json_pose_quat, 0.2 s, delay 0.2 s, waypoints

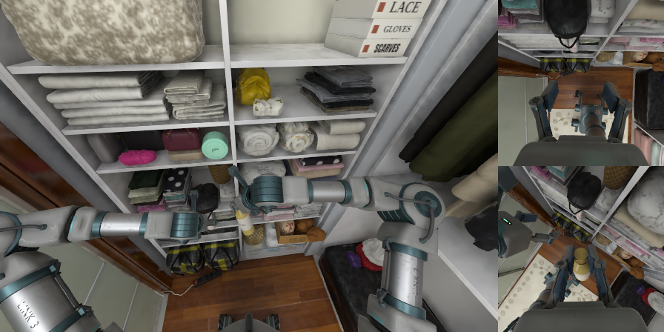R 433 41 147, 42 38 -83, 69 -73 1, 22. L 424 180 35, 49 5 -87, 9 -100 0, 77. Base. Head 0 41. Camera 99 2 626, 74 0 -67, 0 -100 0
{"right": {"position": [0.433, 0.041, 0.147], "rotation": [0.105, -0.887, -0.355, -0.276], "gripper": 0.022}, "left": {"position": [0.424, 0.180, 0.035], "rotation": [0.014, -0.965, -0.044, -0.257], "gripper": 0.077}, "base": [0.000, 0.000, 0.000], "head": [0.000, 0.722]}

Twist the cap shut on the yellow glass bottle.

{"right": {"position": [0.431, 0.035, 0.149], "rotation": [0.106, -0.886, -0.355, -0.279], "gripper": 0.000}, "left": {"position": [0.422, 0.176, 0.037]}, "base": [0.025, 0.008, 0.066], "head": [0.003, 0.721]}
